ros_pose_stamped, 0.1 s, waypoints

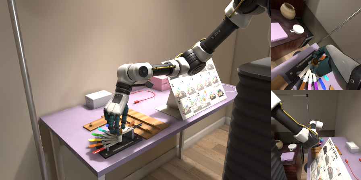R 450 -407 73, 0 -1 -100, 90 44 -1, 34, tips 15 22 124, 23 72 125, 7 71 125, -10 40 66, -21 39 59. Base. Camera 858 232 508, -57 -75 -34, -79 61 -1
pose: {position: {x: 0.4500, y: -0.4068, z: 0.0727}, orientation: {x: 0.527, y: 0.850, z: -0.007, w: 0.003}}
gripper: {position: 0.0341}
thumb: {thumb_x: 0.0150, thumb_y: 0.0222, thumb_z: 0.1240}
index: {index_x: 0.0233, index_y: 0.0717, index_z: 0.1253}
middle: {middle_x: 0.0066, middle_y: 0.0709, middle_z: 0.1249}
ring: {ring_x: -0.0100, ring_y: 0.0400, ring_z: 0.0660}
little: {little_x: -0.0215, little_y: 0.0391, little_z: 0.0593}
base: {forward: 0.0000, left: 0.0000, turn_left: 0.000}

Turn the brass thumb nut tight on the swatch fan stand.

pose: {position: {x: 0.4508, y: -0.4072, z: 0.0738}, orientation: {x: 0.415, y: 0.910, z: 0.000, w: 0.000}}
gripper: {position: 0.0344}
thumb: {thumb_x: 0.0143, thumb_y: 0.0216, thumb_z: 0.1242}
index: {index_x: 0.0233, index_y: 0.0716, index_z: 0.1253}
middle: {middle_x: 0.0066, middle_y: 0.0705, middle_z: 0.1250}
ring: {ring_x: -0.0100, ring_y: 0.0402, ring_z: 0.0659}
little: {little_x: -0.0207, little_y: 0.0392, little_z: 0.0588}
base: {forward: -0.0003, left: 0.0000, turn_left: 0.000}
